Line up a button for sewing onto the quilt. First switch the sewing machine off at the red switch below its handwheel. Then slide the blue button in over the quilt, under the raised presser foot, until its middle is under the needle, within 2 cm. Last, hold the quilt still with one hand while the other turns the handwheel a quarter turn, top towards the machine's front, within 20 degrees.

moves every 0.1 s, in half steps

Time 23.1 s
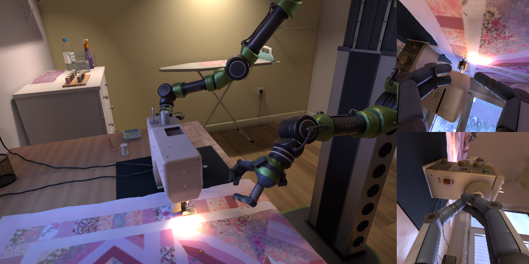C524 R457603484508511401518402490000t500496645i512505646m488505646e537550528 L515609389424563517499525403037t500527629i512474630m488474630e641567421

R503528499e502544501 L500528500e497544498
Re500528500 L503514499
hold
hold
hold
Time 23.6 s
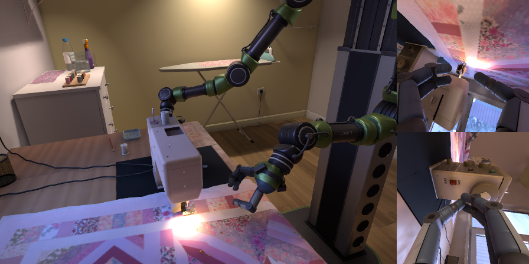C524 R458606484508511401518402490000t500496645i512505646m488505646e538556528 L515612389424563517499525403037t500527629i512474630m488474630e641572421

hold
L500502500t500499500i500501500m500501500
R503500495498498503500 L495504501
R506502490499496506500 L486506501t500497499i500502500m500502500
R508508479497494512500 L470512503500498500500t500499500i500500501m500500501
R510512469496492518500 L454518502500496500500t500497499i500502500m500502500
